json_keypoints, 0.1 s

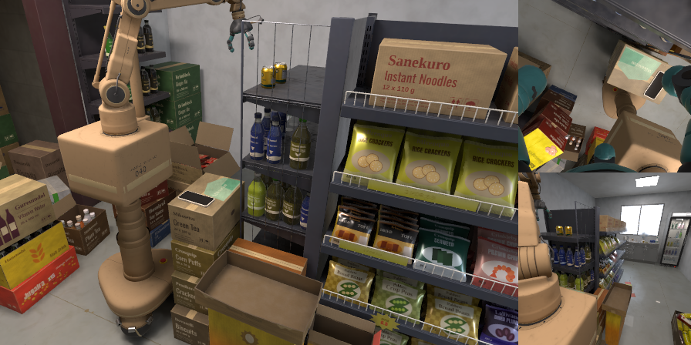R 439 447 1477, 21 8 -98, -6 -99 -9, 102, tips 0 -62 120, 53 31 120, -53 31 120. Camera 1176 -1101 1677, -34 82 -46, 92 40 3
{"arm": {"points": [414.2, 437.6, 1593.9, 442.6, 507.6, 1482.5, 435.1, 386.1, 1471.3], "thumb": [0.0, -61.9, 119.6], "index": [53.2, 30.7, 119.6], "middle": [-53.1, 30.7, 119.6]}}

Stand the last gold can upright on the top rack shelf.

{"done": true}
